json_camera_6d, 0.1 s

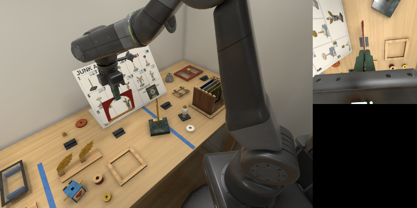R -158 -30 660, 7 75 65, 63 48 -61, 2. Base. Camera 1454, -7 -75 -65
{"arm": {"position": [-0.158, -0.030, 0.660], "rotation": [0.776, -0.452, 0.440, 0.627, 0.479, -0.614], "gripper": 0.002}, "base": [0.000, 0.000, 0.000]}

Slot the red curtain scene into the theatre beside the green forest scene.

{"arm": {"position": [-0.123, -0.067, 0.656], "rotation": [0.775, -0.459, 0.434, 0.627, 0.478, -0.616], "gripper": 0.003}, "base": [0.000, 0.000, 0.000]}
